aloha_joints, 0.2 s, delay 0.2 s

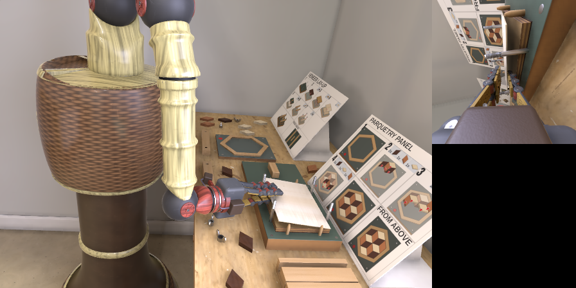R joints 55 42 78 52 93 80 -77, 512 -215 77, 85 50 -17, -19 -1 -98, 16. Torso joints 395. Base. Camera 326 -933 556, 3 90 -43, 99 2 10
[0.965, 0.726, 1.356, 0.907, 1.623, 1.395, -1.337, 0.12, 0.395, 0.000, 0.000, 0.000]

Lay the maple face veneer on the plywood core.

[1.006, 0.724, 1.357, 0.912, 1.583, 1.401, -1.339, 0.12, 0.395, 0.000, 0.000, 0.000]
